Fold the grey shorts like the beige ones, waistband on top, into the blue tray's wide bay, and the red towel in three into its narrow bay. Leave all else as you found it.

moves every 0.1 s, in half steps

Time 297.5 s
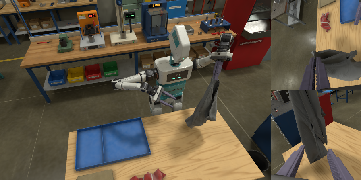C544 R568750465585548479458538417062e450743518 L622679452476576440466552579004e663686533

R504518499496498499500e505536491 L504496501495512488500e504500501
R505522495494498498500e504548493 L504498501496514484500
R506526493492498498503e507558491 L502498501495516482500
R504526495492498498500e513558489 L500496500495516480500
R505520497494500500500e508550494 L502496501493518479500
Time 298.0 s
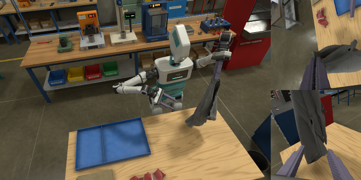C544 R570756464586546478460533414065e452754515 L623678452479577440487559580004e662685533

R507514498494498500500e513546489 L501496502493518479500
R507512498494498500500e518552486 L501496502493518479500
R502508499494498500500e520556489 L500498500493518479500
R500504500494498498500e524554490 L500498500493518479500
R500502500496498499500e519538493 L500498500493520481500
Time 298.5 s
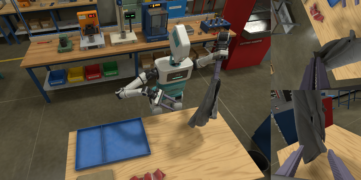C544 R571758464587544477462529412065e457768513 L623678452483577438512564576004e661684533

R502502501e509516496 L501498502495520482500
Re502502499 L502500501495520482500
L500500500495522482500
L500500500494522484500
L499500502496522484500
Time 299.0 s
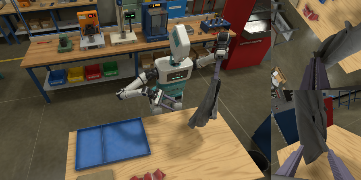C544 R571758464587544477462528412065e458770512 L623678452483576438537564568004e662685533

L499500502497522482500
L498500499495522482500
L498502499495520482500
L502502501495520482500
L501502502495522482500
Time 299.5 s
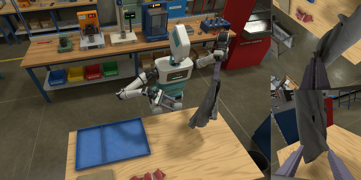C544 R571758464587544477462528412065e458770512 L623679452483577438560558555004e662685533

L499502502494522484500
L500504500494522484500
L500504500495522482500
L500502500495520482500e501498504
L499502502495520482500
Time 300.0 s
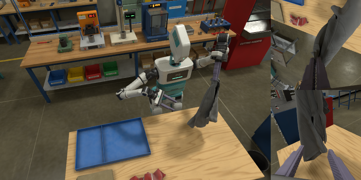C544 R571758464587544477462528412065e458770512 L623680452483576438579548538004e663686532

L499500502497516487500
L500500500
hold
L500500500498500499500
hold
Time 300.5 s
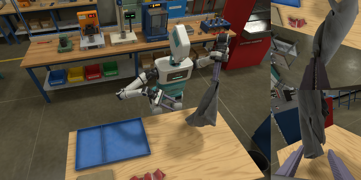C544 R571758464587544477462528412065e458770512 L623681452483577438582545534004e663686533

hold
hold
L499498502
hold
hold
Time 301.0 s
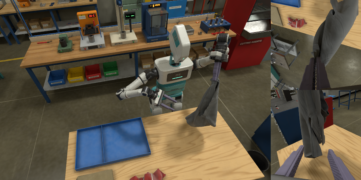C544 R571758464587544477462528412065e458770512 L623681452483577438582545534004e664686533

hold
hold
hold
hold
hold
